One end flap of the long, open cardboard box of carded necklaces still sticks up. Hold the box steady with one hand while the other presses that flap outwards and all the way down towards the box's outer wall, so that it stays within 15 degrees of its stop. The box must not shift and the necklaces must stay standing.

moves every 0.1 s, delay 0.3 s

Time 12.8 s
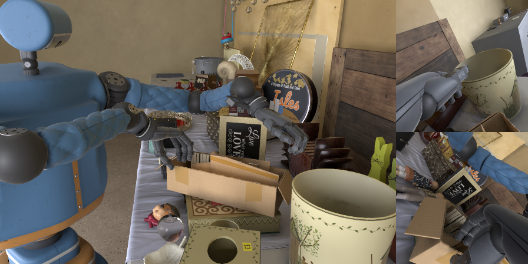C518 R485586465533594503563475573027t517524624i525568625m506569625r485573621e426546373 L556576451509594468417525551000t567405579i527419605m506415611r484421606e499563544

R482464489r500505500e484457488 L486480506499500499500
R484472490r500501500e486470490 L489485505
R487480492r500499500 L492489504500500499500
R493490495 L495494502
R497496498
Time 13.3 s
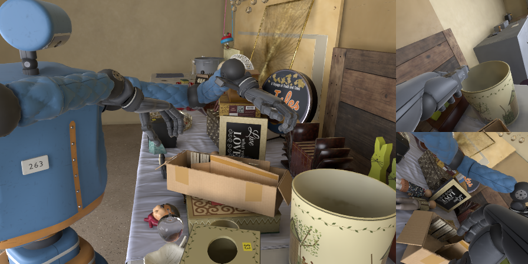C518 R477567460533594503563475573044t517517624i526577625m506577625r485578621e419525367 L550564454510594466418527550000t567405579i527419605m506415611r484421606e498559548

hold
hold
hold
hold
hold
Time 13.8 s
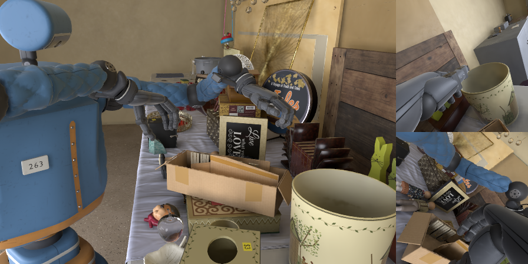C518 R476565459533594503563476573044t517516624i526577625m506577625r485577621e418524366 L549563454511594467418527550000t567405579i527419605m506415611r484421606e498559549

hold
hold
hold
hold
hold
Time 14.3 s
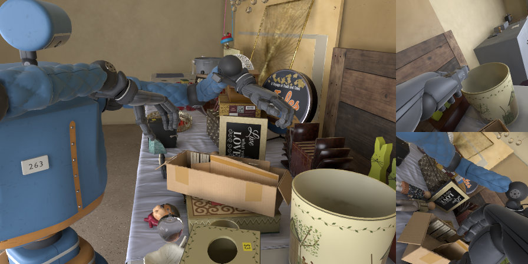C518 R476565459533594503563476573044t517516624i526577625m506577625r485577621e418524366 L549563454511594467418527550000t567405579i527419605m506415611r484421606e498559549

done
